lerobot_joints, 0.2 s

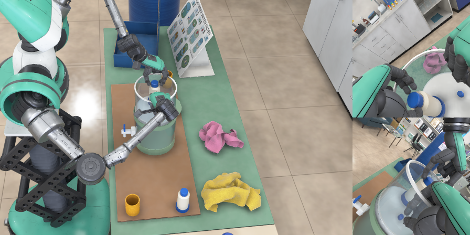R joints 59 45 -51 97 111 -74 -60, 450 -73 281, -1 28 -96, -15 95 28, 0, tips 15 39 124, 21 54 124, 3 49 124, -12 51 121, -27 62 109. L joints 147 17 -137 118 86 -50 99, 458 48 324, 0 1 -100, -100 -9 0, 34, tips 15 -23 124, 24 -71 125, 6 -71 125, -10 -40 66, -21 -39 60. Torso joints 319. Base. Camera 347 -1291 1536, 11 68 -72, 99 -10 5
{"right_j1.pos": 58.5, "right_j2.pos": 45.0, "right_j3.pos": -51.2, "right_j4.pos": 96.5, "right_j5.pos": 111.2, "right_j6.pos": -73.8, "right_j7.pos": -59.9, "right_grip.pos": 0, "right_thumb_x.pos": 14.8, "right_thumb_y.pos": 39.4, "right_thumb_z.pos": 123.5, "right_index_x.pos": 21.2, "right_index_y.pos": 53.5, "right_index_z.pos": 124.0, "right_middle_x.pos": 3.4, "right_middle_y.pos": 49.4, "right_middle_z.pos": 124.0, "right_ring_x.pos": -11.7, "right_ring_y.pos": 50.8, "right_ring_z.pos": 121.3, "right_little_x.pos": -26.9, "right_little_y.pos": 61.8, "right_little_z.pos": 108.5, "left_j1.pos": 147.0, "left_j2.pos": 17.3, "left_j3.pos": -136.6, "left_j4.pos": 118.2, "left_j5.pos": 86.3, "left_j6.pos": -49.7, "left_j7.pos": 99.2, "left_grip.pos": 35, "left_thumb_x.pos": 15.5, "left_thumb_y.pos": -22.5, "left_thumb_z.pos": 124.1, "left_index_x.pos": 23.8, "left_index_y.pos": -71.1, "left_index_z.pos": 125.2, "left_middle_x.pos": 5.9, "left_middle_y.pos": -71.0, "left_middle_z.pos": 125.3, "left_ring_x.pos": -10.2, "left_ring_y.pos": -40.1, "left_ring_z.pos": 66.0, "left_little_x.pos": -21.4, "left_little_y.pos": -39.3, "left_little_z.pos": 59.8, "t1.pos": 319.0, "forward.pos": 0.0, "left.pos": 0.0, "turn_left.pos": 0.0}

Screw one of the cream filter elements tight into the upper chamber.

{"right_j1.pos": 58.4, "right_j2.pos": 45.1, "right_j3.pos": -50.9, "right_j4.pos": 96.7, "right_j5.pos": 111.5, "right_j6.pos": -73.6, "right_j7.pos": -60.0, "right_grip.pos": 0, "right_thumb_x.pos": 17.8, "right_thumb_y.pos": 73.3, "right_thumb_z.pos": 105.5, "right_index_x.pos": 19.2, "right_index_y.pos": 33.4, "right_index_z.pos": 113.0, "right_middle_x.pos": 4.4, "right_middle_y.pos": 41.3, "right_middle_z.pos": 119.2, "right_ring_x.pos": -11.3, "right_ring_y.pos": 45.0, "right_ring_z.pos": 118.3, "right_little_x.pos": -26.9, "right_little_y.pos": 61.7, "right_little_z.pos": 108.5, "left_j1.pos": 141.6, "left_j2.pos": 14.2, "left_j3.pos": -130.2, "left_j4.pos": 113.5, "left_j5.pos": 89.9, "left_j6.pos": -66.4, "left_j7.pos": 114.5, "left_grip.pos": 35, "left_thumb_x.pos": 15.4, "left_thumb_y.pos": -22.7, "left_thumb_z.pos": 124.1, "left_index_x.pos": 23.9, "left_index_y.pos": -71.5, "left_index_z.pos": 125.3, "left_middle_x.pos": 5.9, "left_middle_y.pos": -71.6, "left_middle_z.pos": 124.6, "left_ring_x.pos": -10.2, "left_ring_y.pos": -40.0, "left_ring_z.pos": 66.0, "left_little_x.pos": -21.1, "left_little_y.pos": -39.3, "left_little_z.pos": 59.7, "t1.pos": 318.4, "forward.pos": 0.1, "left.pos": 0.0, "turn_left.pos": 0.0}
